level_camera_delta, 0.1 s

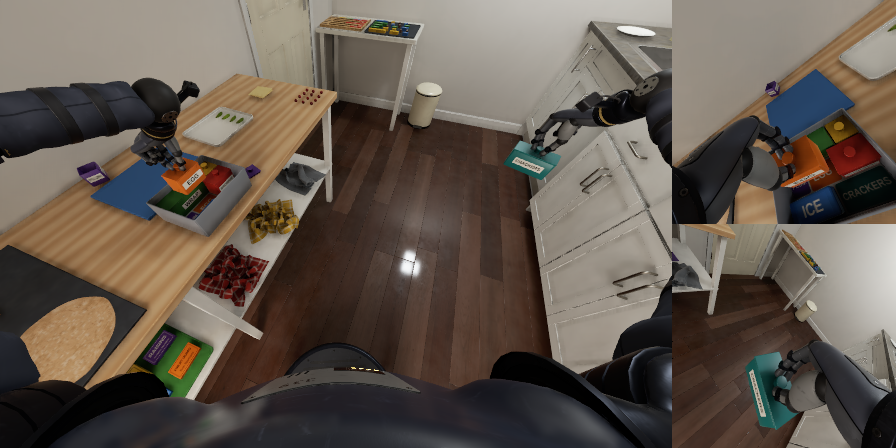R 573 392 530, 0 100 -1, -3 1 100, 13, tips 16 34 125, 24 62 126, 7 63 125, -10 43 56, -22 42 51. L -429 403 475, -1 100 2, 95 2 -31, 13, tips 15 -32 124, 24 -61 126, 7 -59 125, -10 -43 56, -22 -42 51. Base. Camera 573, 0 82 57, 100 0 0

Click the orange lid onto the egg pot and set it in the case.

R500499500500500500487t501510497i499495499m500496498r500499500l500500500 L504502497499499499487t500489497i499506498m500505498r500500500l500500500 B500500500
